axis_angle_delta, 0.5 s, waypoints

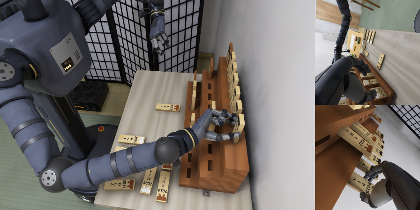R 766 -73 1045, 97 23 -1, -23 97 1, 30, tips 14 24 124, 23 69 125, 7 69 125, -10 42 56, -22 42 51. L 408 303 997, 54 -6 -84, 10 99 0, 44, tips 15 -17 124, 24 -76 125, 7 -76 125, -9 -40 66, -21 -39 59. Base. Camera 708 -489 1585, -27 60 -76, 93 36 -5

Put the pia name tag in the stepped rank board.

right position: 0.0 0.0 -1.0; gripper: 1.5; thumb: 0.4 3.0 -1.1; index: -0.2 -1.6 -0.5; middle: -0.1 -1.4 -0.5; ring: 0.0 -0.1 0.1; little: 0.0 0.0 0.0
left position: 0.0 0.0 0.0; thumb: 0.0 0.0 0.0; index: 0.0 0.0 0.0; middle: 0.0 0.0 0.0; ring: 0.0 0.0 -0.1; little: 0.0 0.0 0.0
base: 0.0 0.0 0.0
